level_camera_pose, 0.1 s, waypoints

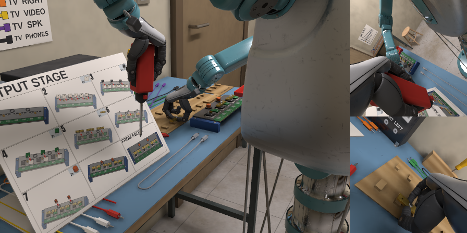R -1 451 1075, -4 100 3, -84 -5 55, 2, tips 18 34 105, 19 58 108, 7 43 71. L -66 206 763, -12 99 12, -69 0 -72, 35, tips 2 -13 123, 22 -61 125, 3 -66 126. Base. Camera 453, 0 37 93, 100 1 0
R500613519496600503416495555002t500500500i500500500m500500500 L484551441488599512431500428035t500500500i500500500m500500500 B500500500

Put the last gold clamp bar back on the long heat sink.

R500610519496600503416495554000t500504498i501494497m500500495 L484551441487598512432500427020t505475496i499512495m500509497
